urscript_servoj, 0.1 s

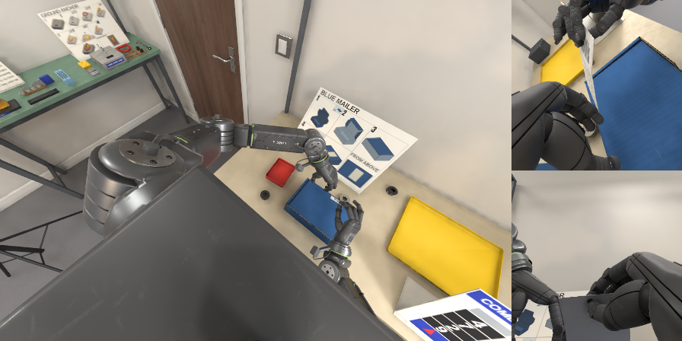R joints 2 32 -59 96 63 51 -7, 420 -41 1052, 72 67 -21, 53 -32 78, 0, tips 12 43 101, 19 51 104, 3 52 106, -11 81 102, -23 82 89. L joints 47 32 -69 89 -103 55 139, 476 47 1002, 0 1 -100, -11 99 1, 38, tips 13 -14 104, 17 -65 105, 4 -65 105, -10 -65 102, -23 -67 92. Torso joints 946. Base. Head 42 60. Camera 103 45 1600, 37 33 -87, 67 -75 0
servoj([0.0273, 0.5523, -1.0289, 1.6796, 1.1056, 0.8951, -0.1166]) # right
rq_move(255) # right
set_thumb([0.012, 0.043, 0.101]) # right
set_index([0.019, 0.051, 0.104]) # right
set_middle([0.003, 0.052, 0.106]) # right
set_ring([-0.011, 0.081, 0.102]) # right
set_little([-0.023, 0.082, 0.089]) # right
servoj([0.8130, 0.5659, -1.2041, 1.5455, -1.7897, 0.9536, 2.4219]) # left
rq_move(134) # left
set_thumb([0.013, -0.014, 0.104]) # left
set_index([0.017, -0.065, 0.105]) # left
set_middle([0.004, -0.065, 0.105]) # left
set_ring([-0.010, -0.065, 0.102]) # left
set_little([-0.023, -0.067, 0.092]) # left
set_torso([0.946])
set_base([0.000, 0.000, 0.0000])
set_head([0.7297, 1.0471])

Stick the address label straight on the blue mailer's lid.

servoj([0.0447, 0.5154, -1.0618, 1.5727, 1.0573, 0.9431, -0.0498]) # right
rq_move(253) # right
set_thumb([0.011, 0.047, 0.099]) # right
set_index([0.018, 0.047, 0.103]) # right
set_middle([0.003, 0.050, 0.106]) # right
set_ring([-0.011, 0.082, 0.102]) # right
rq_move(133) # left
set_index([0.017, -0.064, 0.105]) # left
set_head([0.7276, 1.0473])
